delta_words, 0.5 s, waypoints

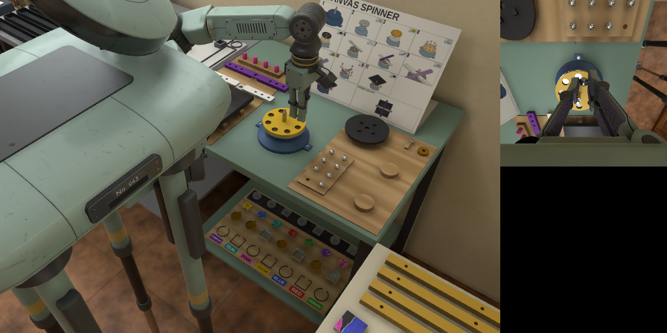R 122 712 909, 0 100 -1, -62 0 -79, 14. Base. Camera 836, -1 71 70, 100 1 0

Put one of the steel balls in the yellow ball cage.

R left 9 down 30 away 78 tipaway 0 close 3 B500500500
